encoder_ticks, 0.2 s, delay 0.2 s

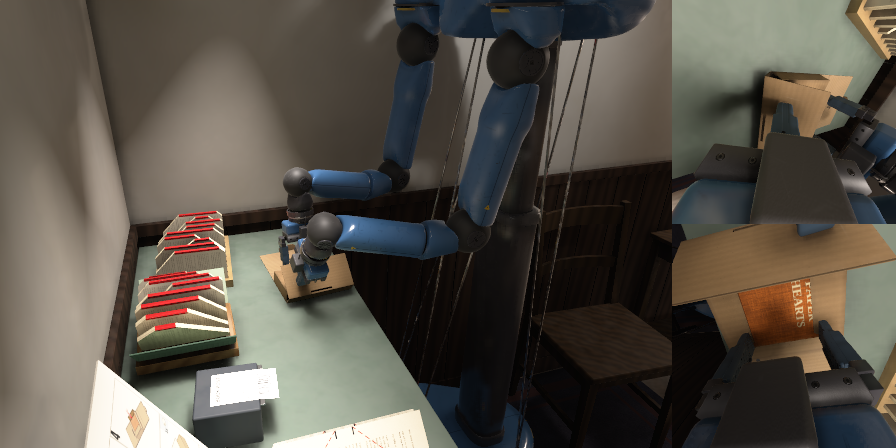R joints -16 5 100 8 -103 -77, 447 -80 42, -1 14 -99, 100 9 0, 94. L joints -9 4 97 32 -89 18, 480 36 63, 10 -56 -83, 7 -82 56, 0. Torso joints 830. Base. Camera 715 1065 680, -27 -87 -41, -95 30 -1
1870,2103,3181,2142,880,1167,94,1951,2097,3155,2415,1033,2250,0,830,0,0,2048

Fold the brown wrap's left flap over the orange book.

1871,2103,3166,2143,891,1164,94,1961,2120,3065,2522,1072,2199,0,829,0,0,2048
